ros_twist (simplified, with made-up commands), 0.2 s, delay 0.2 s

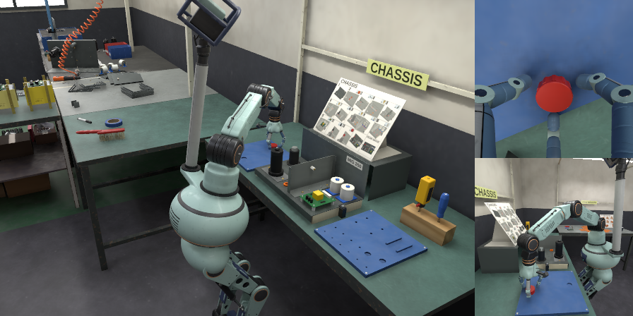R 475 441 19, -1 0 -100, 86 51 -1, 64, tips 0 -40 146, 35 20 146, -35 20 146. Base. Camera -616 -1291 961, 40 80 -45, 90 -44 0

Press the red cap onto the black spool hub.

twist: {linear: {x: 0.000, y: 0.000, z: 0.000}, angular: {x: 0.00, y: 0.00, z: 0.00}}
gripper: {position: 0.055}
thumb: {thumb_x: 0.000, thumb_y: 0.023, thumb_z: 0.003}
index: {index_x: -0.021, index_y: -0.010, index_z: 0.000}
middle: {middle_x: 0.018, middle_y: -0.013, middle_z: -0.002}
cmd_vel: {linear: {x: 0.000, y: 0.000}, angular: {z: 0.00}}
